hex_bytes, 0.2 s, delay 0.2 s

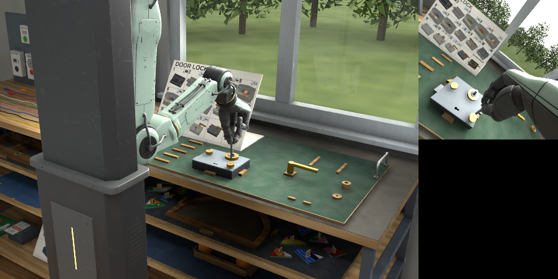R 79 587 1495, 1 100 3, 53 -3 85, 0, tips 19 49 148, 31 67 150, 8 65 149, -14 51 67. Base. Camera 735, 0 37 93, 100 -1 0

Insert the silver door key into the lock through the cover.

8E47DC88A800800800FEC800800800800800800800800800800800800800800800
